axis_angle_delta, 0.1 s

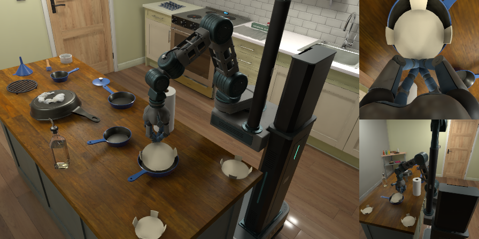R 171 508 89, 0 0 -100, 98 20 0, 2, tips 0 -10 155, 10 0 156, 0 11 156, -11 0 156. Base. Camera -539 1118 818, 57 -60 -56, -69 -72 5

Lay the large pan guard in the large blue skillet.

position: -0.1 0.0 -1.6; rotation: 0.96 0.29 -0.04 0.2; gripper: 0.0; thumb: 0.0 1.9 -1.2; index: -3.1 0.1 -2.4; middle: -0.1 -3.4 -2.6; ring: 3.3 0.1 -2.6
base: 0.0 0.0 0.0
